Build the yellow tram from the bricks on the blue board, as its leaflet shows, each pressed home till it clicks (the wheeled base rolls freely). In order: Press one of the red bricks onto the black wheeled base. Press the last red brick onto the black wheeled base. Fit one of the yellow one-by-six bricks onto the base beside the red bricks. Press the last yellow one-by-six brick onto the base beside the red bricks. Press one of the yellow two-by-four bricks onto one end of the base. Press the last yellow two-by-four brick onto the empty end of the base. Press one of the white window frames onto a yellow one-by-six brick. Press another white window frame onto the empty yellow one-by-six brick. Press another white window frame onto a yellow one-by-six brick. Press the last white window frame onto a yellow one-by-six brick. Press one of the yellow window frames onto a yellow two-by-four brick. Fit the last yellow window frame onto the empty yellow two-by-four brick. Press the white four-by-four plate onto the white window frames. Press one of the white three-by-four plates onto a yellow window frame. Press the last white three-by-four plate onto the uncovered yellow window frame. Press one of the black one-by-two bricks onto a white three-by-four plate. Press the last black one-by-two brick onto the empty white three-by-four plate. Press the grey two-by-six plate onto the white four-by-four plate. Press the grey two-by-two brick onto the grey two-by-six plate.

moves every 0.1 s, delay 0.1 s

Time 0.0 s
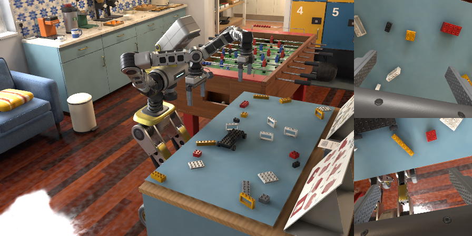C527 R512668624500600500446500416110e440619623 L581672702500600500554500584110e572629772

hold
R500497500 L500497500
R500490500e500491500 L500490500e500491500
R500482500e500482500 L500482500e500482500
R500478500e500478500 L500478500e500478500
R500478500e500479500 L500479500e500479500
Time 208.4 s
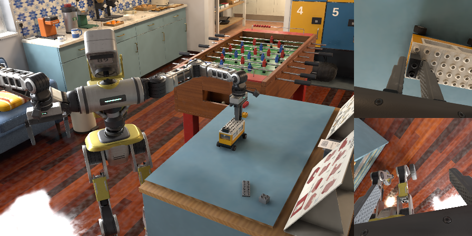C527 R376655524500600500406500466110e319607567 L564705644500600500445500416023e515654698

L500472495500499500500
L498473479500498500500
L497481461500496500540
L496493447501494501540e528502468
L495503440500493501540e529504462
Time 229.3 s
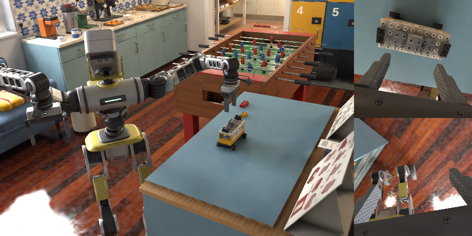C527 R376655524500600500406500466110e319607567 L552684631500600500446500416070e519644693

done
